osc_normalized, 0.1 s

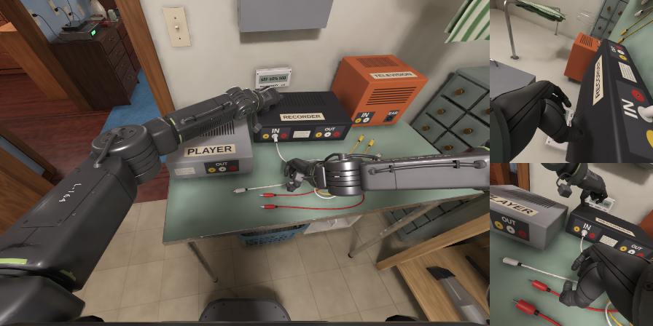R 447 -121 65, 0 38 -93, 100 -1 0, 13, tips 14 21 90, 14 57 92, 5 37 62, -9 34 55, -18 33 50. L 720 -97 134, 61 -17 -78, -36 81 -46, 13, tips 15 -22 91, 14 -57 91, 5 -36 63, -8 -34 56, -18 -33 50. Base. Head 0 50. Camera 129 -1 529, 64 0 -77, 0 -100 0

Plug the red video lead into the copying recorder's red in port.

[-0.009, 0.002, -0.020, 0.000, 0.000, 0.000, 0.67, 0.000, 0.000, 0.000, 0.000, 0.000, 0.000, 0.000, 0.000, 0.000, 0.000, 0.000, 0.000, 0.000, 0.000, 0.000, 0.000, 0.000, 0.000, 0.000, 0.000, 0.000, 0.68, 0.000, 0.000, 0.000, 0.000, 0.000, 0.000, 0.000, 0.000, 0.000, 0.000, 0.000, 0.000, 0.000, 0.000, 0.000, 0.000, 0.000, 0.000, 0.000, 0.000]
